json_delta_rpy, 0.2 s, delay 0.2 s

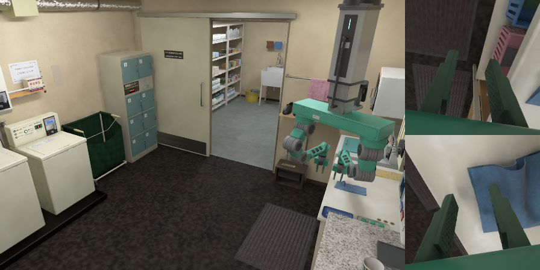R 401 118 25, -1 4 -100, 36 -93 -4, 40. L 355 260 48, 0 0 -100, 36 -93 0, 36. Base. Camera -1705 -918 1359, 52 75 -40, 82 -57 0

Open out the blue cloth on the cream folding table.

{}
